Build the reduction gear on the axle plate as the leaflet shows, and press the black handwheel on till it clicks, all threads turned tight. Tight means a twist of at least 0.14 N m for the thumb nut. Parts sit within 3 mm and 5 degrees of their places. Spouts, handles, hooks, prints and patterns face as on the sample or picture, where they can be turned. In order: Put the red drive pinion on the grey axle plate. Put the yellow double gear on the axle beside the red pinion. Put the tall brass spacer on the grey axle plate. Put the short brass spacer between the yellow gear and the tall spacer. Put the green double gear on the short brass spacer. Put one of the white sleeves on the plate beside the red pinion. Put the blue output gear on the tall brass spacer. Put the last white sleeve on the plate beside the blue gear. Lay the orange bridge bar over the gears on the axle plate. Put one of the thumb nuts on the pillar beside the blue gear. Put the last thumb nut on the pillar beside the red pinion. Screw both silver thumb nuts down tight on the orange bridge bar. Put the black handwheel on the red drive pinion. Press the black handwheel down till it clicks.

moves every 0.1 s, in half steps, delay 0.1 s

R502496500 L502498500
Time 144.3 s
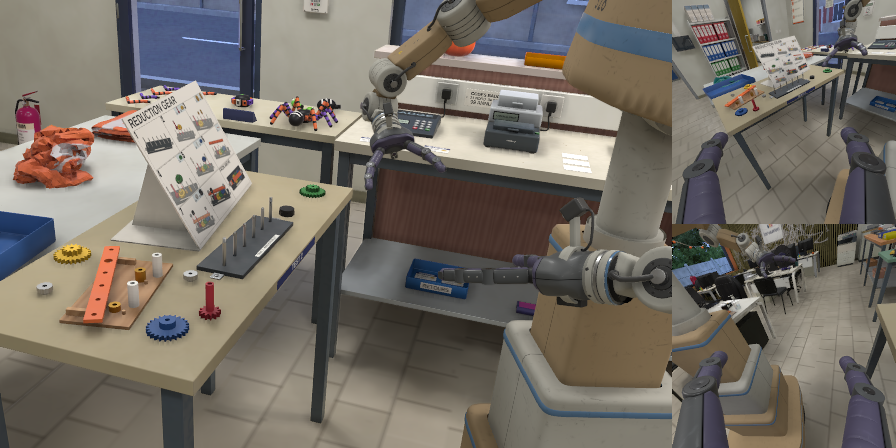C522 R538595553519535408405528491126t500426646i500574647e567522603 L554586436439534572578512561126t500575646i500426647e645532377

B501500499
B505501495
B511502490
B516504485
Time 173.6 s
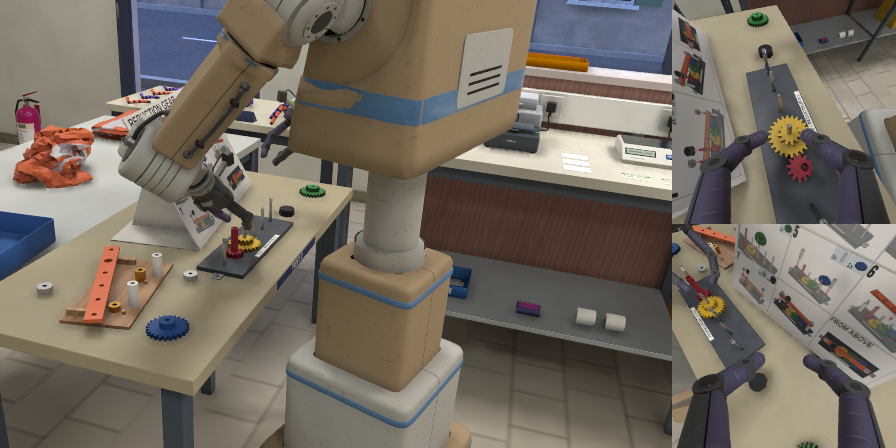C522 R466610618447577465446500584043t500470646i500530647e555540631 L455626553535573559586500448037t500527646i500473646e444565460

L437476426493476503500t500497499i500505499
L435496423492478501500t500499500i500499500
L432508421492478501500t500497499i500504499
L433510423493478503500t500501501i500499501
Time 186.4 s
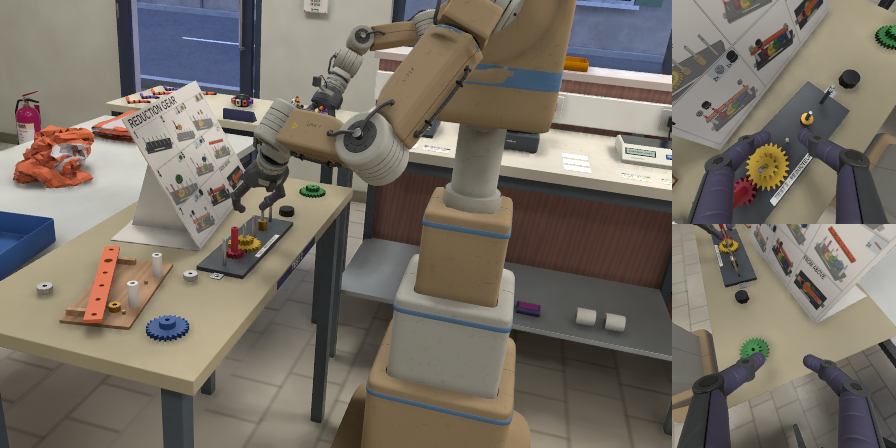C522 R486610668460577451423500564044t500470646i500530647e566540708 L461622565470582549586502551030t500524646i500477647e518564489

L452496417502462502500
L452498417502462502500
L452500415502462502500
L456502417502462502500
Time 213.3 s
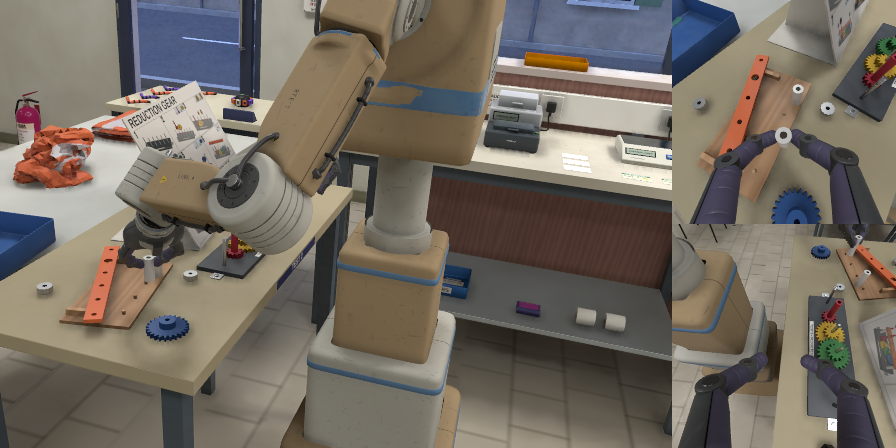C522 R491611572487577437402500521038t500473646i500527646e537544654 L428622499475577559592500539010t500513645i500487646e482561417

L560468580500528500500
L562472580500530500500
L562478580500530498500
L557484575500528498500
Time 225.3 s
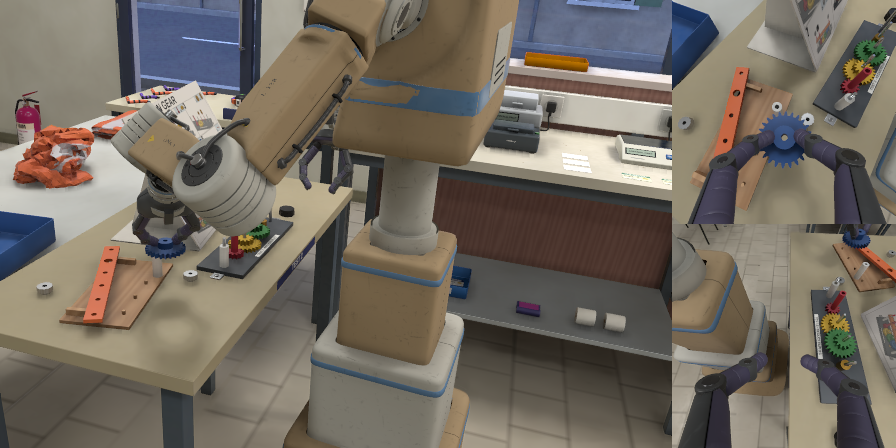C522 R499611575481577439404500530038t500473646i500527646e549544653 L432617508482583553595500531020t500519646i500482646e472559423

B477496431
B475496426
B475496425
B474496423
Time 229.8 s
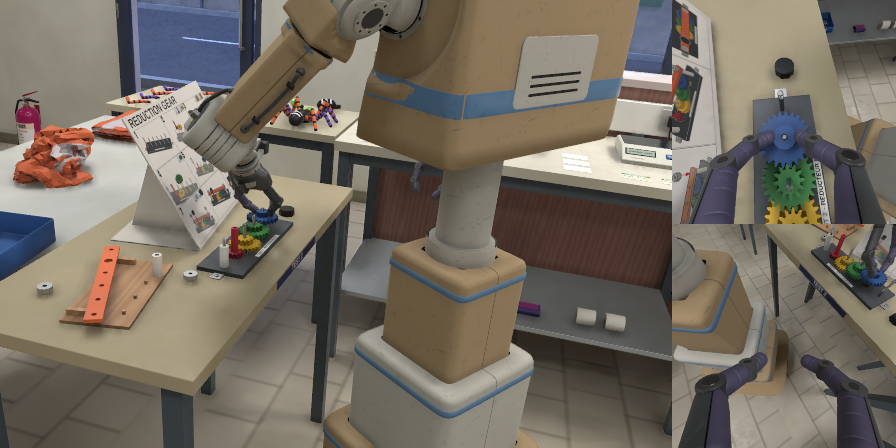C522 R555611579453577457433500574038t500473646i500527646e640544618 L466629579518583552594500467020t500519646i500482646e459562488

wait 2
Lt500496498i500506498
Lt500499500i500501500
Lt500502500i500498500
Lt500504500i500496500
Lt500506500i500493500
Lt500506500i500492500
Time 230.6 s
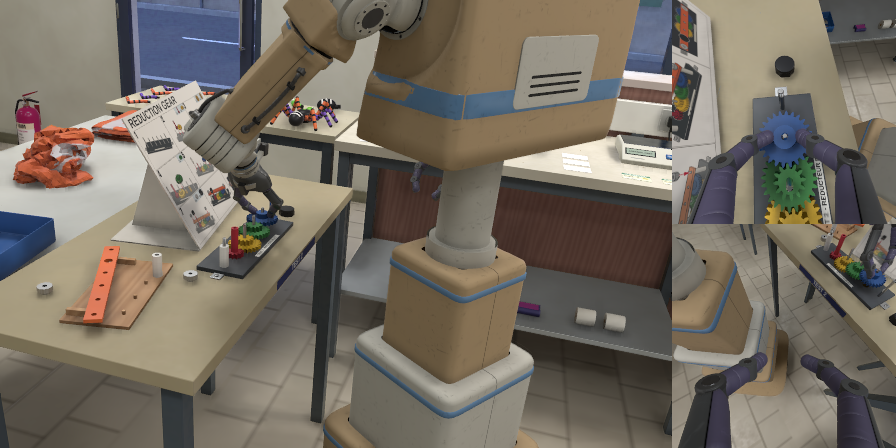C522 R555611579453577457433500574038t500473646i500527646e640544618 L465630579518583552595500467025t500522646i500481646e459562488

Lt500506500i500493500
Li500494500
Li500497500
L502498500t500498500i500501500
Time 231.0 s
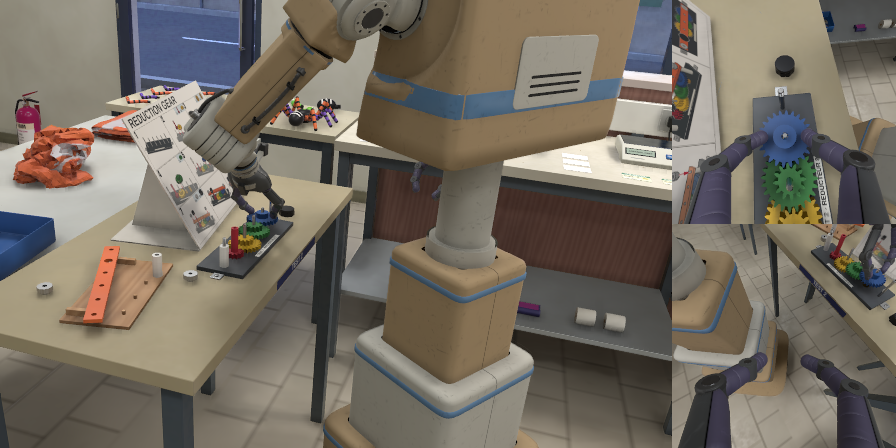C522 R555611579453577457433500574038t500473646i500527646e640544618 L465630578518584552595500467039t500528646i500473646e459562488

hold
hold
Li500502500
Lt500498500i500504500
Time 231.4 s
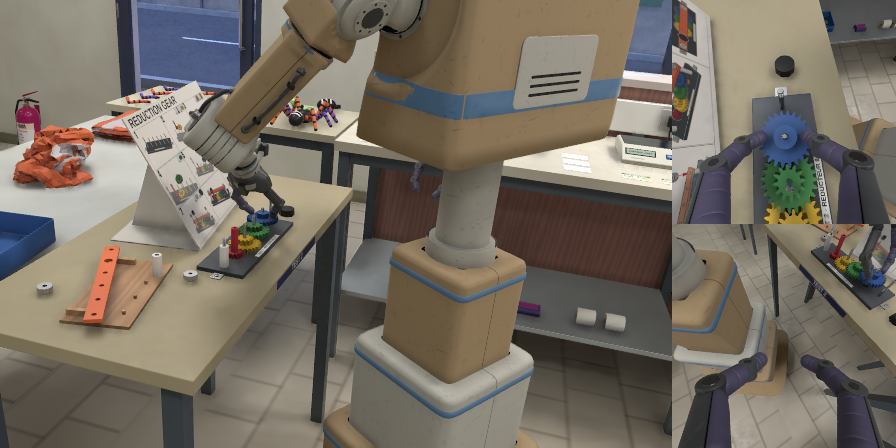C522 R555611579453577457433500574038t500473646i500527646e640544618 L466630579518583552595500467038t500527646i500473647e459562488

Lt500495499i500509498
L502496498t500492498i500513496
hold
Li500513496
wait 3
L499484492
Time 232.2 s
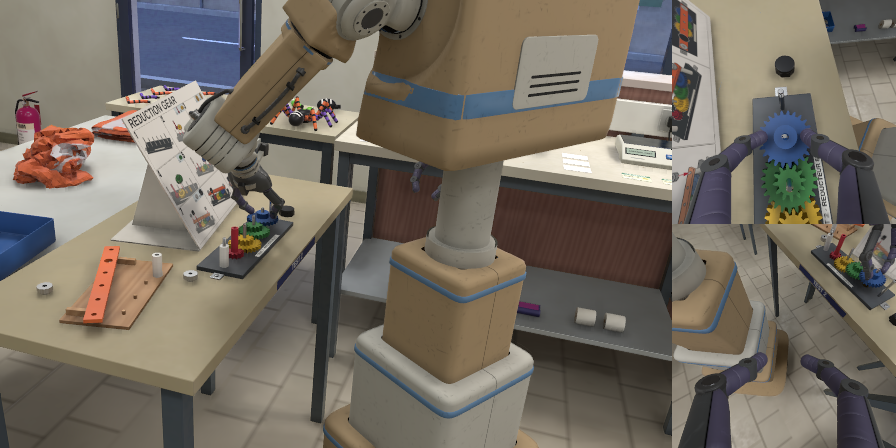C522 R555611579453577457433500574038t500473646i500527646e640544618 L465630579518583552595500467037t500527646i500473647e459562488

L492470481
L477462455502496498500
L461460432504492497500t500503502i500495503
L448468416506492497500t500503502
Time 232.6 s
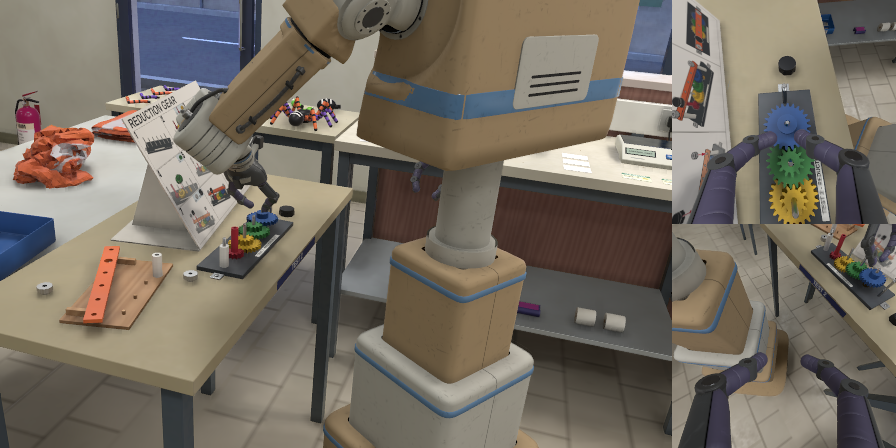C522 R555611579453577457433500574038t500473646i500527646e640544618 L462624573517583553595500469018t500520644i500485643e457562483

L441476411506492499500t500503502i500493503
L436484408504492499500e478468413
L438490408504494499500
L438494410506494497500
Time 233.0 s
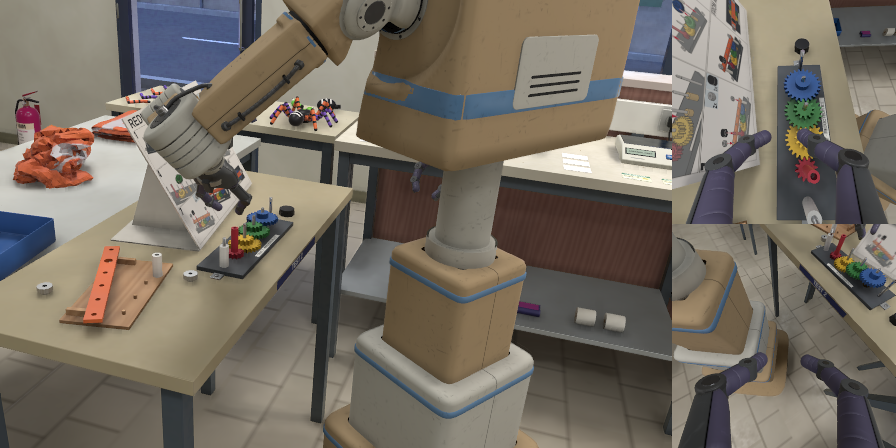C522 R555611578453577457433500574038t500473646i500527646e640544618 L449620554514581557597500475029t500523646i500477647e452557464

L438496406506492497500
L438500406504492499500
L438502410504492499500
L441506411504492499500
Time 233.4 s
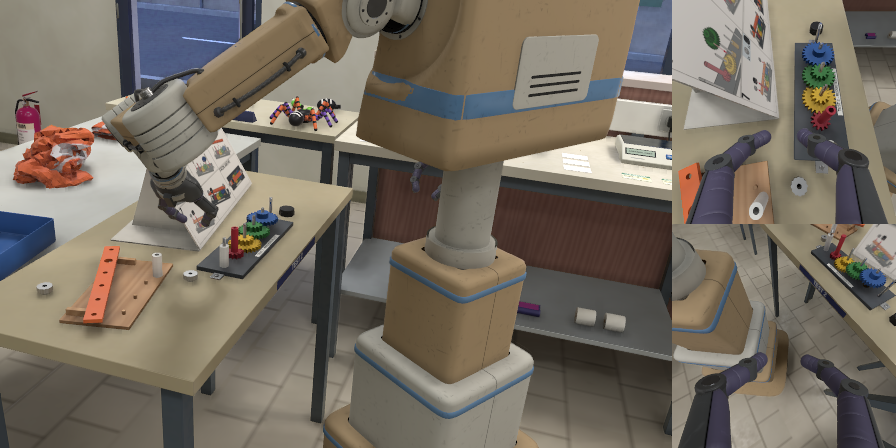C522 R555611578453577457433500574038t500473646i500527646e640544618 L435620535512579560598500480029t500523646i500477647e451549448

L446508417504492499500
L460508438504494501500
L477508462504496501500
L490504481
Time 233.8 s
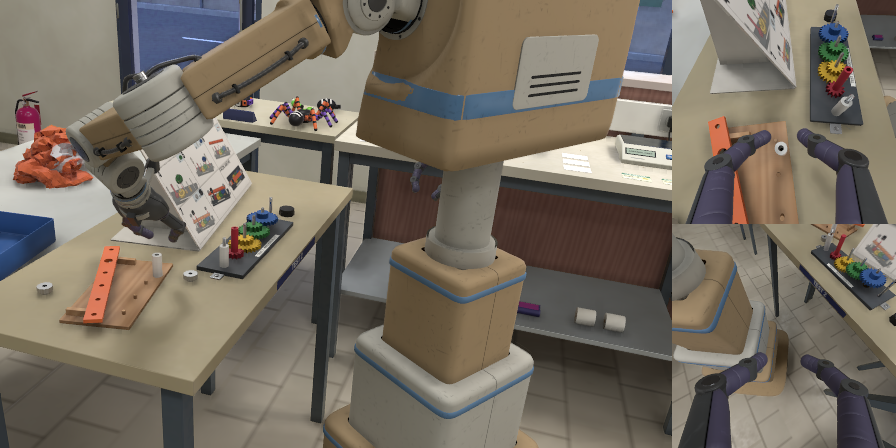C522 R555611578453577457433500574038t500473646i500527646e640544618 L424622520510577563599500485029t500523646i500477647e451543439

L497500494500498500500
hold
R502498500 L504496499
hold
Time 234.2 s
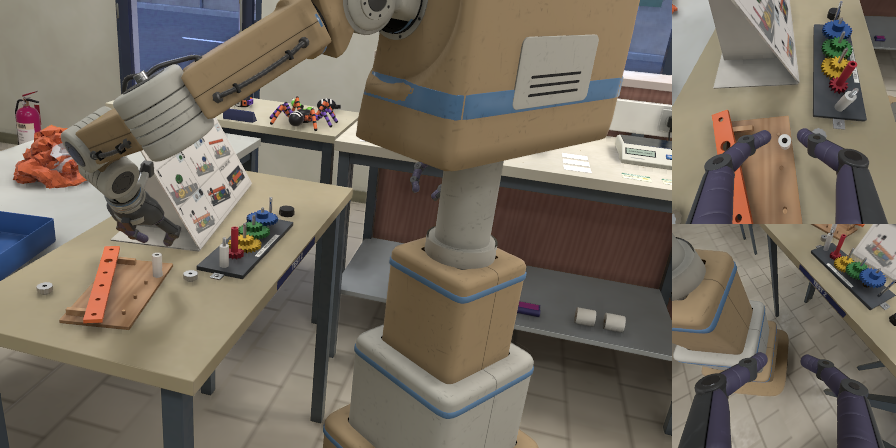C522 R555611578453577457433500574038t500473646i500527646e640544618 L423622518509576564599499486029t500523646i500477647e451543438

hold
hold
hold
L504498501
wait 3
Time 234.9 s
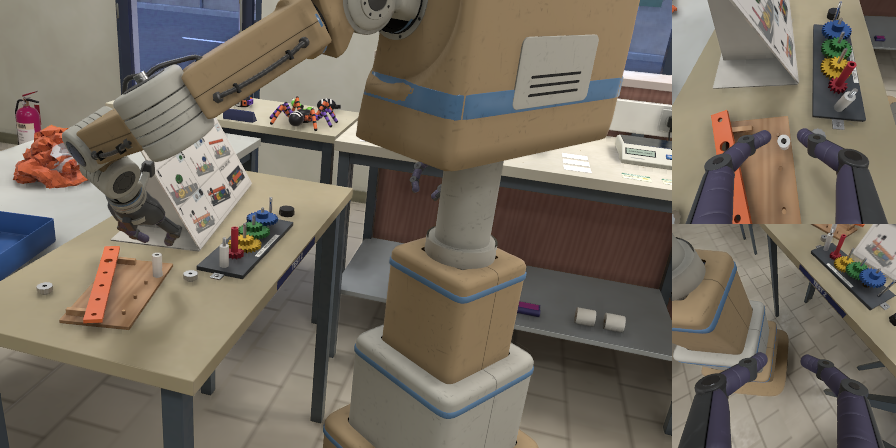C522 R555611578453577457433500574038t500473646i500527646e640544618 L424622518509576564599500486029t500523646i500477647e451543438

L502510500
L502524500
L502532502500500502500
L504536499
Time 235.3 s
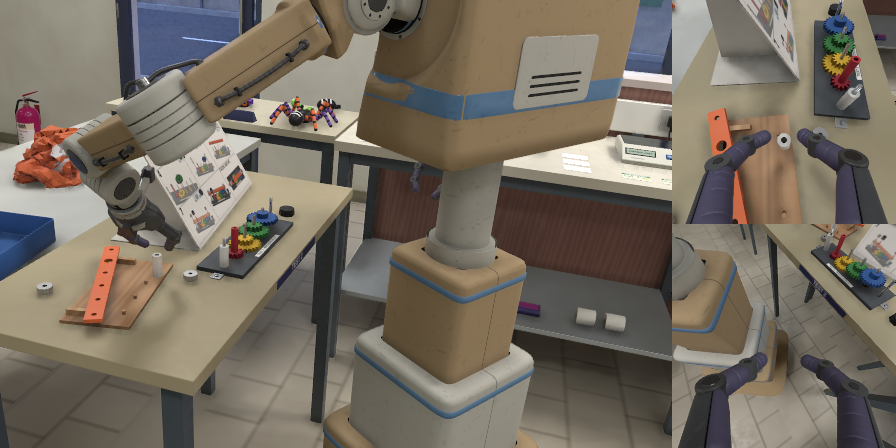C522 R555611578453577457433500574038t500473646i500527646e640544618 L423626519509576564599500486029t500523646i500477647e452544440

L502530500
L502522500498500500500
L502510500
hold
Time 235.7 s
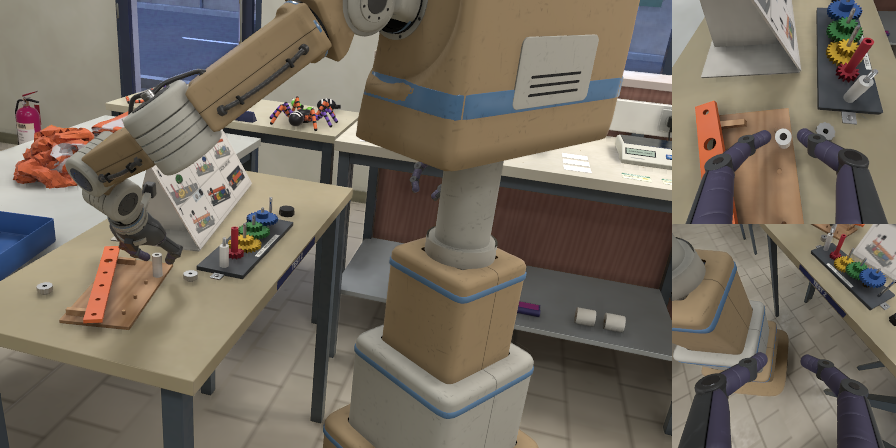C522 R555611578453577457433500574038t500473646i500527646e640544618 L423632519509577564599500486029t500523646i500477647e452548443

hold
Lt500495500i500505500
hold
Lt500495500i500505500
Lt500495500i500505500
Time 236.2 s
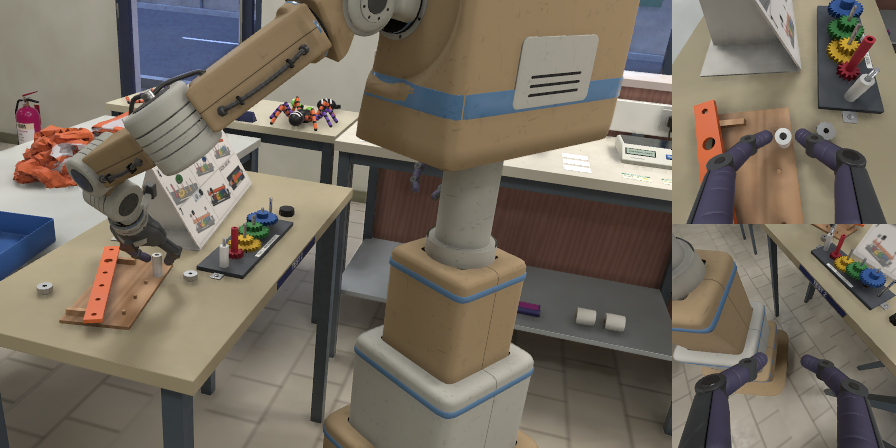C522 R555611578453577457433500574038t500473646i500527646e640544618 L423633519509577563599500486023t500520646i500480647e453549443

Lt500495500i500505500
Lt500495500i500505500
Lt500499499i500502499
Lt500492496i500513494
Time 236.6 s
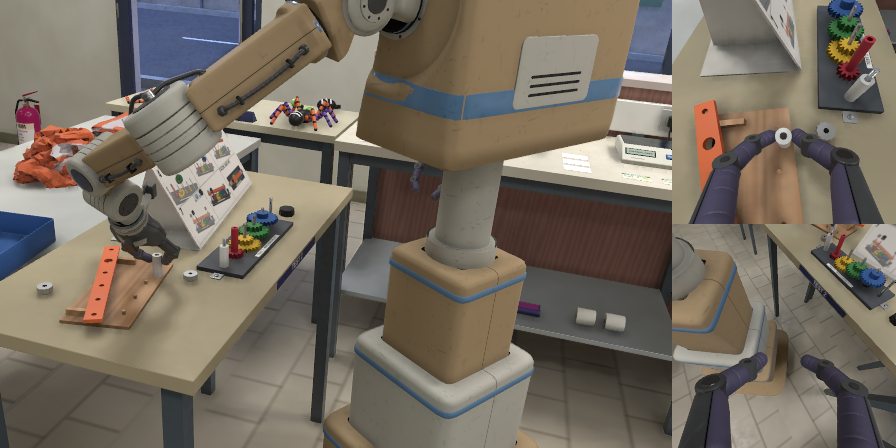C522 R555611578453577457433500574038t500473646i500527646e640544618 L423633519509577563599500486015t500515647i500484647e453549443

Lt500484492i500524488
Lt500479490i500531484
Li500529484
hold
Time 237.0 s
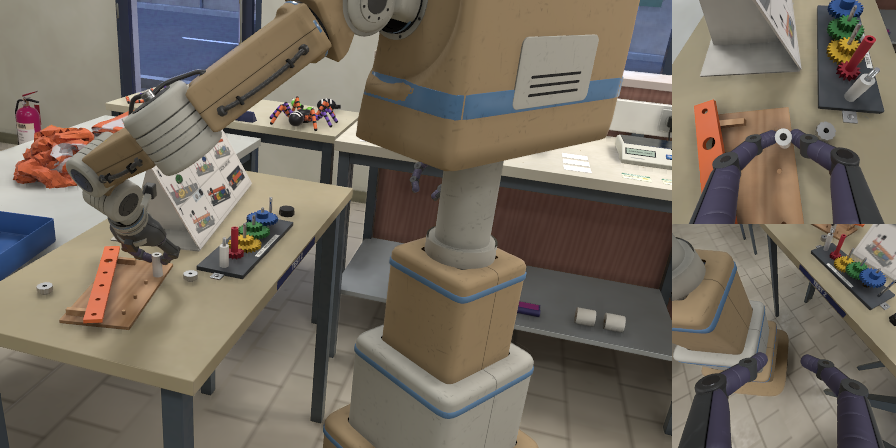C522 R555611578453577457433500574038t500473646i500527646e640544618 L423633519509577563599500486011t500514645i500486646e453549443

Li500529485
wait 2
L504480499
L507464507
L522456532500502500500
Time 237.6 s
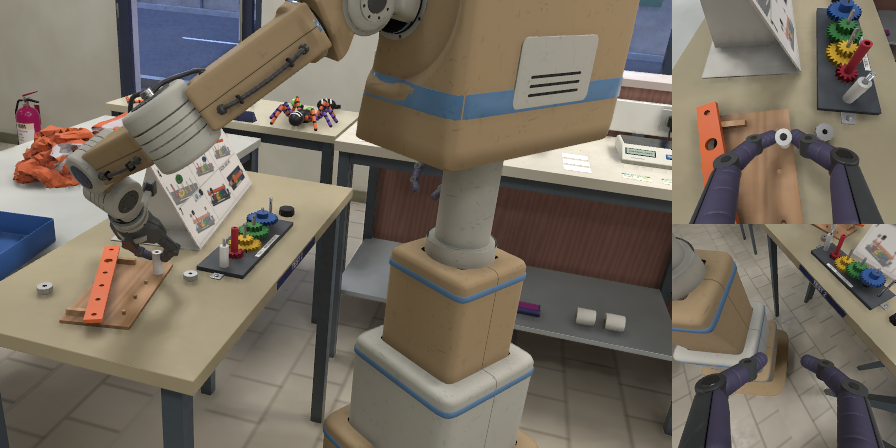C522 R555611578453577457433500574038t500473646i500527646e640544618 L424630519509577563599500486010t500513645i500486646e452548442

L542456561500504500500
L554458581502506500500
L557462589502506500500
L560468594500506500500
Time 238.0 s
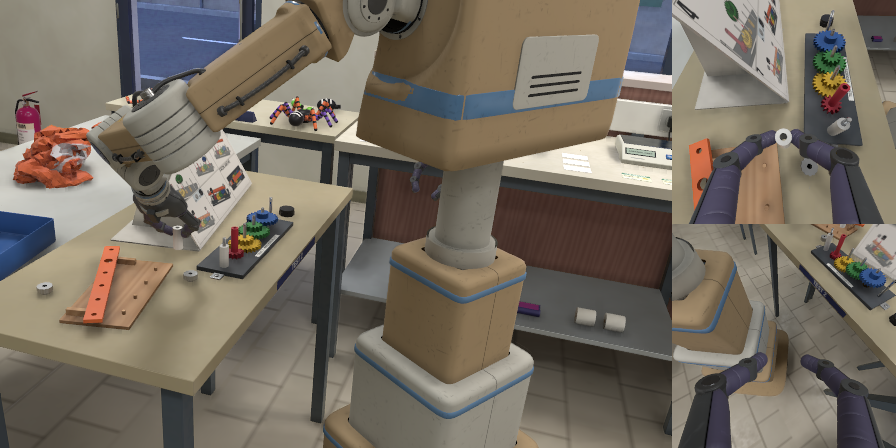C522 R555611578453577457433500574038t500473646i500527646e640544618 L432622532511577563599500483010t500513645i500486646e452548443

L562472594500506500500e495526558
L560476593
L560478593500504500500
L562480594500506500500
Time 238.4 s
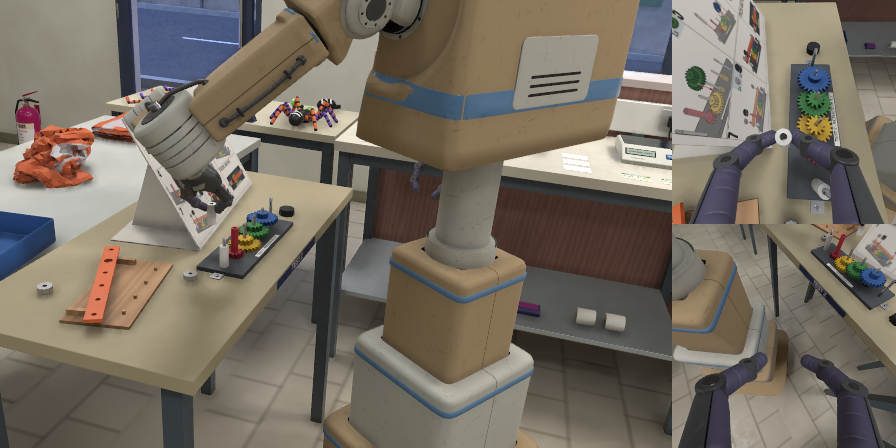C522 R555611578453577457433500574038t500473646i500527646e640544618 L445617552513577563598500480010t500513645i500486646e452554455

L560482594500506500500
L560486593500504500500
L560488593502504500500
L559492589502506500500
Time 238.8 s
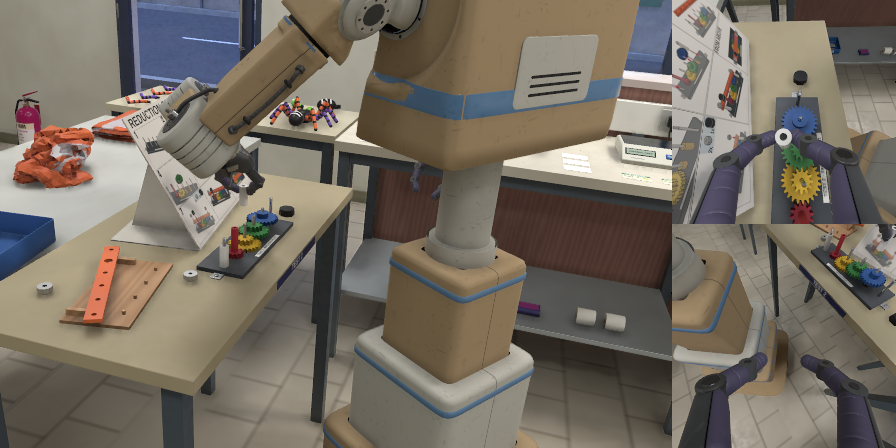C522 R555611579453577457433500574038t500473646i500527646e640544618 L458614573515577562597500476010t500513645i500486646e454560473

L556496583500506500500
L543500565500504502500
L528502542
L513500516500502500500
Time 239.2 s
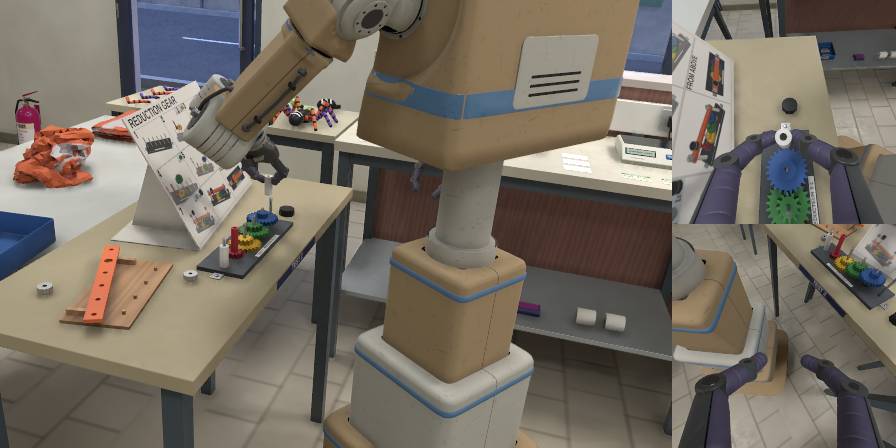C522 R555611579453577457433500574038t500473646i500527646e640544618 L469614589517577562596500473010t500513645i500486646e459562490

hold
hold
hold
L500498498
hold
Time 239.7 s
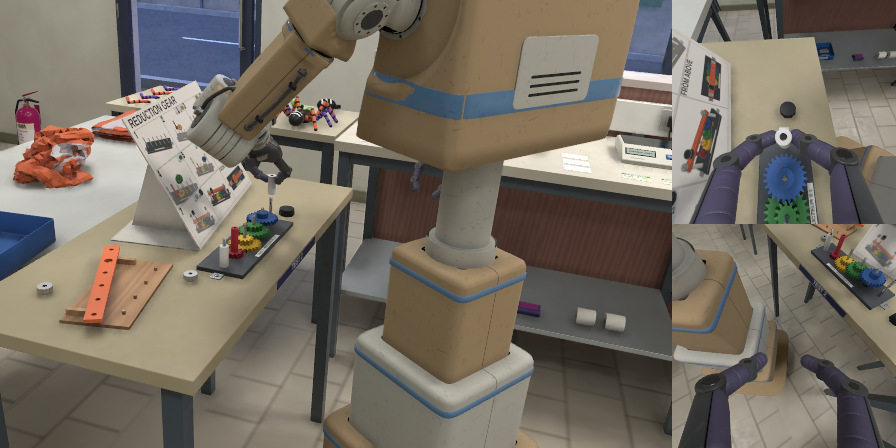C522 R555611579453577457433500574038t500473646i500527646e640544618 L470615590518577561596500472010t500513645i500486646e460562492

L500498500502498502500
L500500500
L500504498502500502500
L500508498
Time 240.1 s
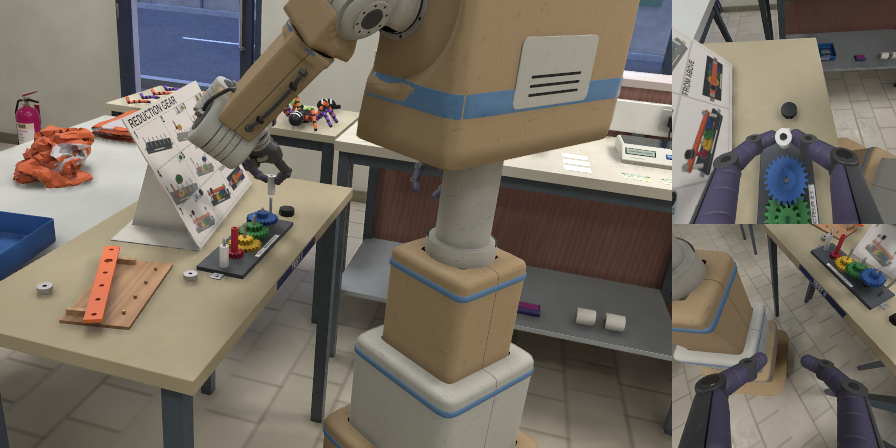C522 R555611579453577457433500574038t500473646i500527646e640544618 L469615591517576562596501473010t500513645i500486646e460562492

L500514498
L500516498
L500516498
L500514498
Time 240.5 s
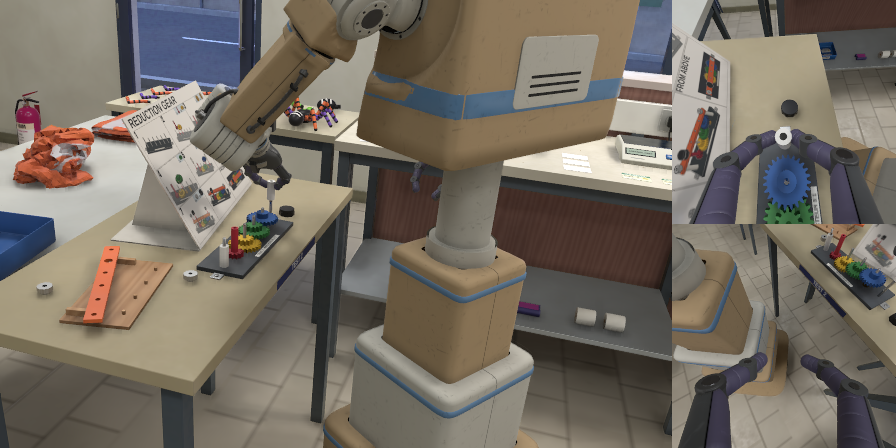C522 R555611579453577457433500574038t500473646i500527646e640544618 L469619591517576563596501472010t500513645i500486646e461563491

L502510498
hold
hold
hold
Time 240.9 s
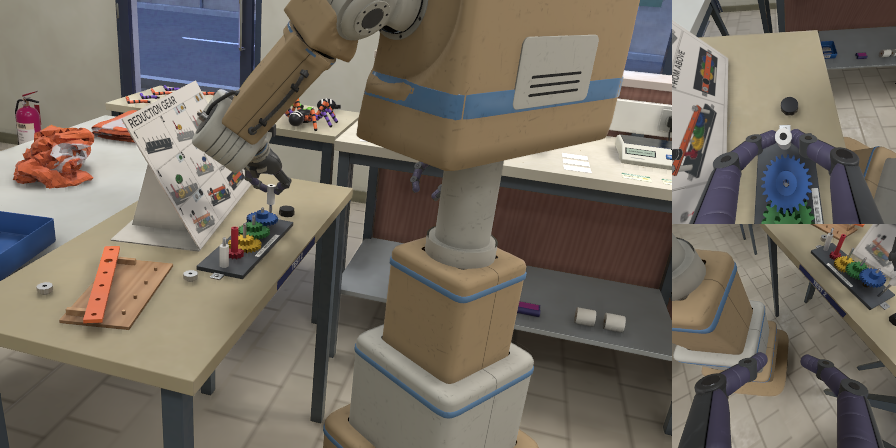C522 R555611579453577457433500574038t500473646i500527646e640544618 L469621591517576563596501472010t500513645i500486646e462563492

hold
hold
L497496496
hold
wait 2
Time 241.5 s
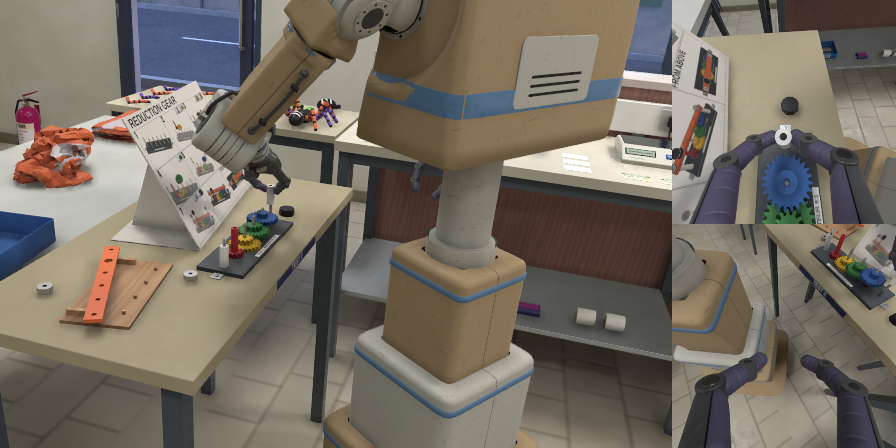C522 R555611579453577457433500574038t500473646i500527646e640544618 L469621591517576563596501472010t500513645i500486646e462563491

L500512498
L500528498
L499538496
L499538496
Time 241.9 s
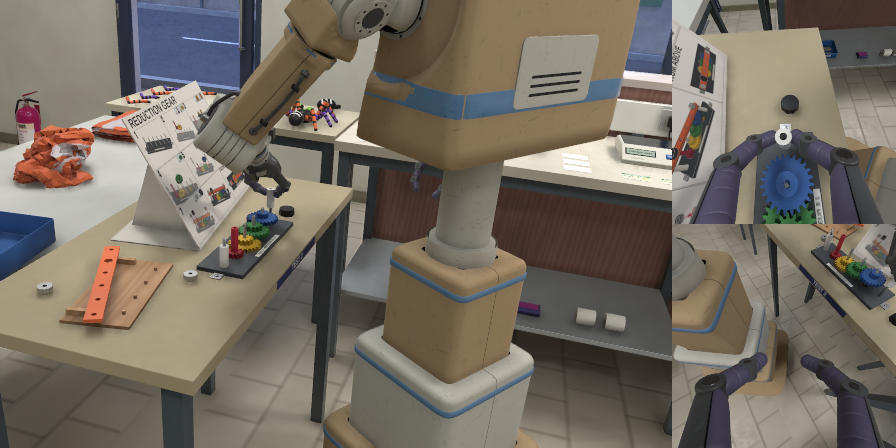C522 R555611579453577457433500574038t500473646i500527646e640544618 L469624591517576562596501472010t500513645i500486646e463564492

L500532498
L500524498t500485493i500522490
L499512496t500495498i500508497
L499502496t500501500i500499500
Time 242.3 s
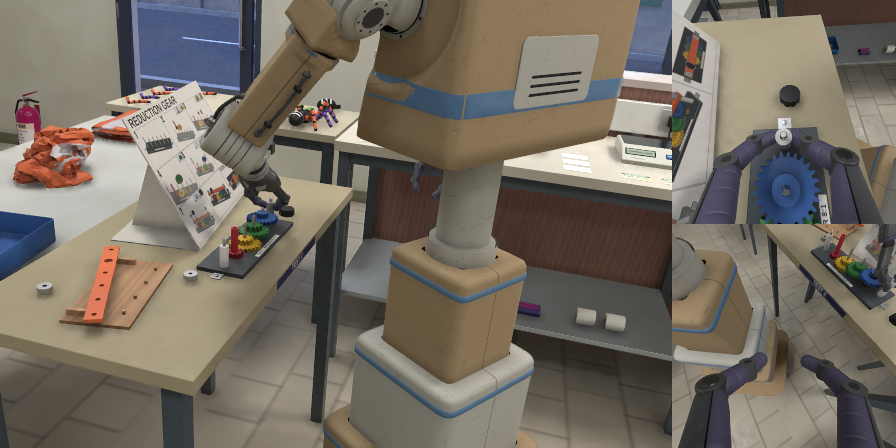C522 R555611579453577457433500574038t500473646i500527646e640544618 L469631591517576563596501472011t500514645i500487646e465565493

Lt500503500i500497500
L500498498t500504500i500495500
Lt500505500i500494500
Lt500505500
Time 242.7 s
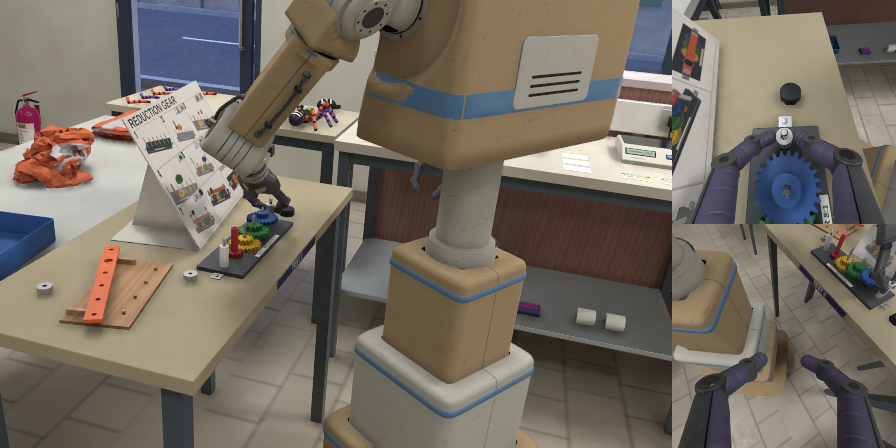C522 R555611579453577457433500574038t500473646i500527646e640544618 L469632590517576563596501473017t500517646i500484646e465565493

Lt500503500
hold
hold
L498484490498500500500
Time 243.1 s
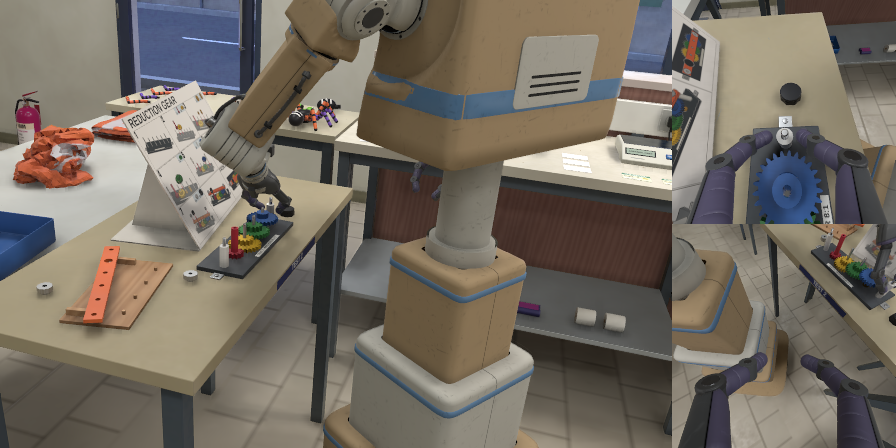C522 R555611579453577457433500574038t500473646i500527646e640544618 L469632591517576563596501473026t500522646i500479646e465565493

L494472477496498501500e481492483
L481462451490494502500
L468458429486492503500t500507500i500493500
L455462413482490503500
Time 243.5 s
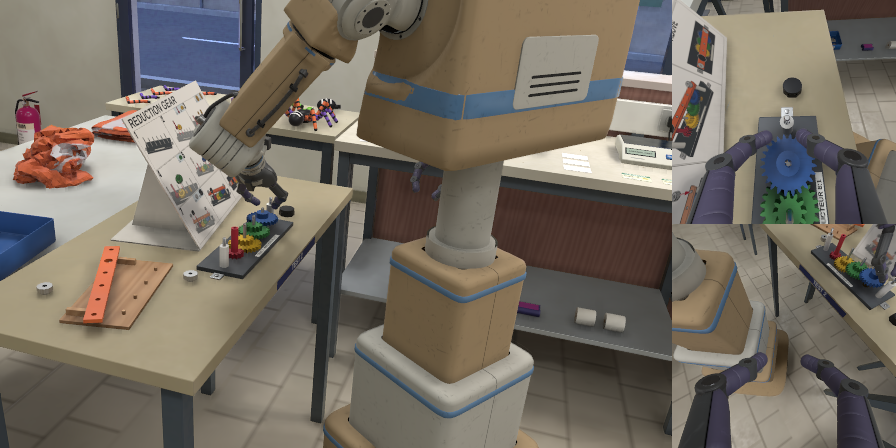C522 R555611579453577457433500574038t500473646i500527646e640544618 L467627586515579560597501475026t500522646i500479646e462564488

L446472406482488503500
L440482406482486503500
L438490406480486502500
L435496404480484502500
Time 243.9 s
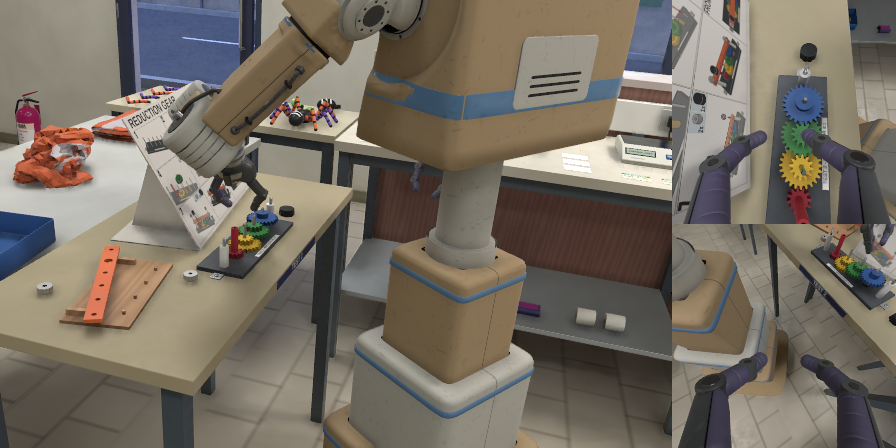C522 R555611578453577457433500574038t500473646i500527646e640544618 L454621564506586550599502484040t500529646i500472646e455561476

L436502406482484501500
L432506407482484499500
L432510411482486499500e477468466
L432512411482486499500
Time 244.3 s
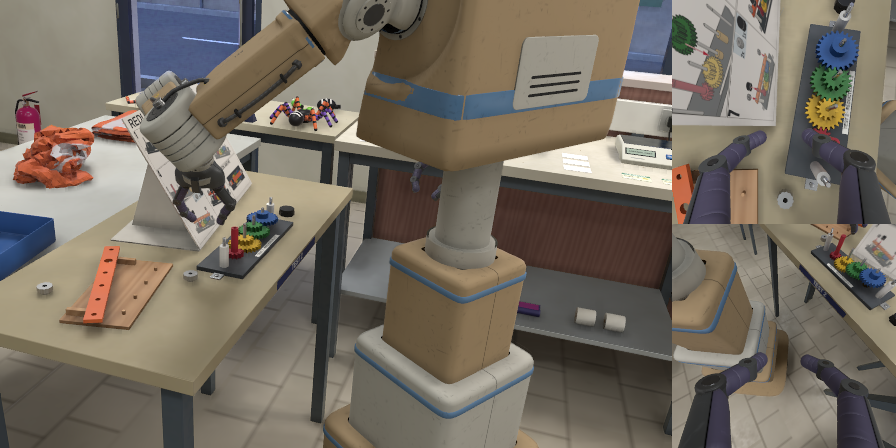C522 R555611578453577457433500574038t500473646i500527646e640544618 L439623545501592539600501496040t500529646i500472646e450555466

L430514411482484499500
L431516413482484499500
L432514417482484499500
L427512416480484500500
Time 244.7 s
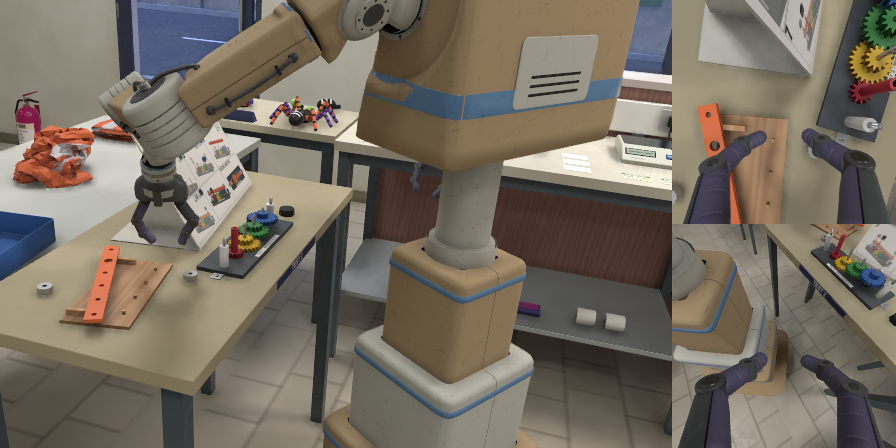C522 R555611578453577457433500574038t500473646i500527646e640544618 L424627526498597526600500507040t500529646i500472646e446549460

L430512418479486498500
L430506421475486497500
L438500432475486497500
L456492451477490498500
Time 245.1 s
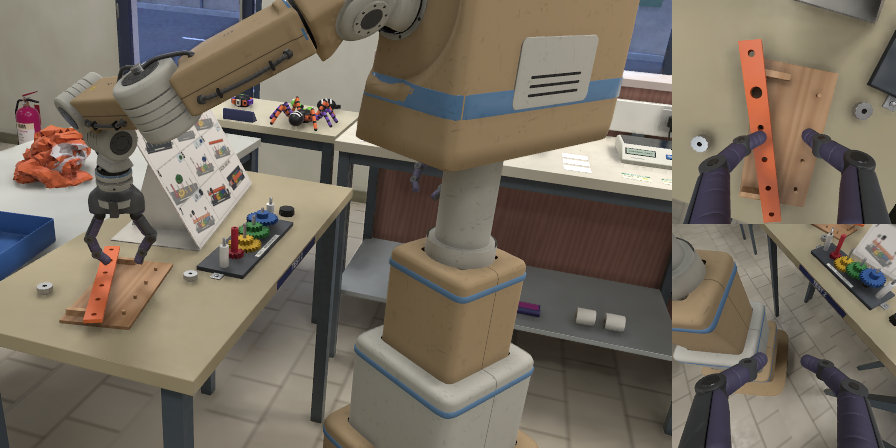C522 R555611578453577457433500574038t500473646i500527646e640544618 L408629509499599510598499518040t500529646i500472646e443545462

L478488471484496499500
L493490487490498500500
hold
hold
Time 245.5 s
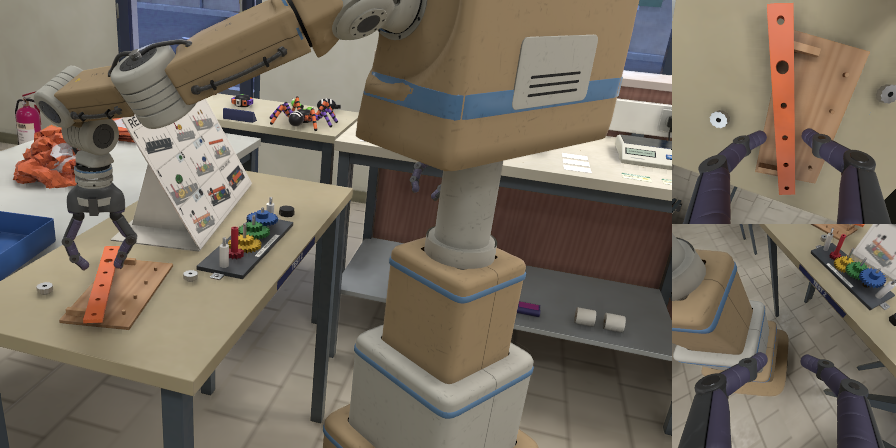C522 R555611578453577457433500574038t500473646i500527646e640544618 L403628503500600500598500521040t500529646i500472646e440541469

hold
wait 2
L504496501
hold
hold
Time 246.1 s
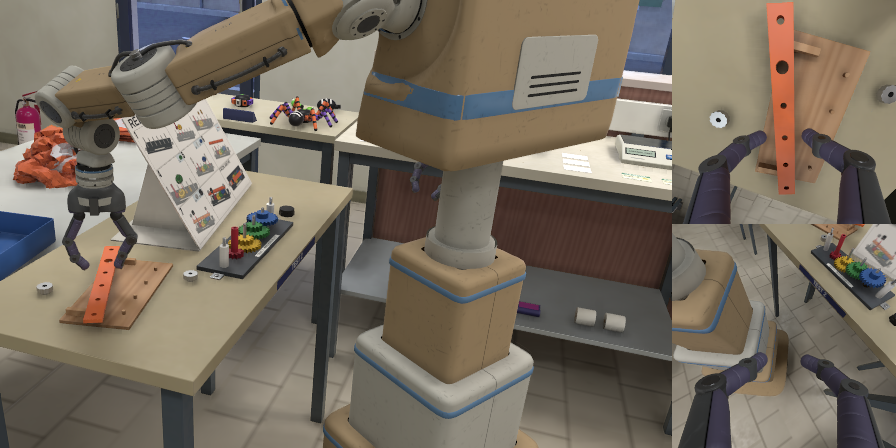C522 R555611578453577457433500574038t500473646i500527646e640544618 L403628503499600500598500521040t500529646i500472646e440541469

hold
L502508502
L502518502500502498500
L502526502
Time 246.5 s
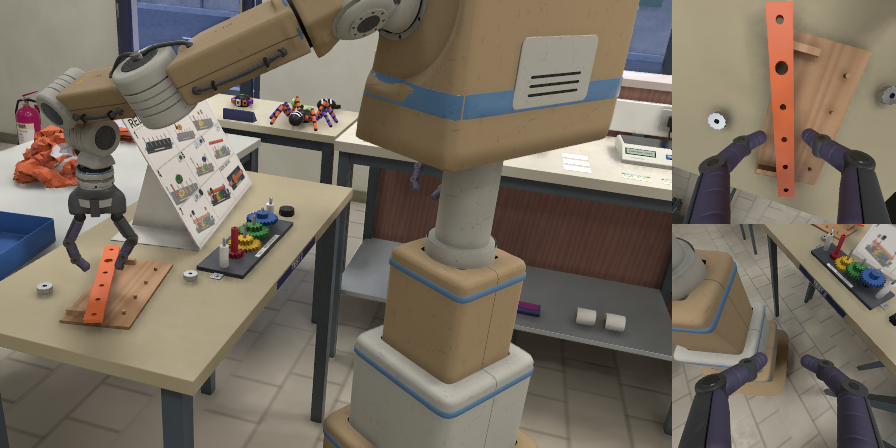C522 R555611578453577457433500574038t500473646i500527646e640544618 L404630504500600500598500521040t500529646i500472646e441542470

L502528502
L504526501
L504518499
L504508497
